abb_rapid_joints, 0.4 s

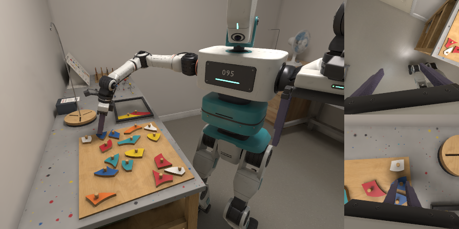R joints 81 87 -92 102 -108 70 59, 433 -539 52, 23 -19 -96, -64 -77 0, 26. L joints -22 132 38 100 129 -91 32, 409 318 310, 0 0 -100, 0 -100 0, 128. Torso joints 335. Base. Camera 850 295 573, -69 -57 -46, -63 78 -2
T_ROB_R: MoveAbsJ [81.4,87.2,-92.0,102.5,-107.6,70.3,59.0], vmax, fine, tool0;
T_ROB_R: g_MoveTo 26.4;
T_ROB_L: MoveAbsJ [-22.4,131.7,37.9,100.1,128.8,-90.7,32.3], vmax, fine, tool0;
T_ROB_L: g_MoveTo 128.0;
Set_torso [335.1];
Set_base [0.0,0.0,0.0];

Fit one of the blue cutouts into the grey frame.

T_ROB_R: MoveAbsJ [80.0,86.9,-92.8,102.1,-108.4,68.2,59.5], vmax, fine, tool0;
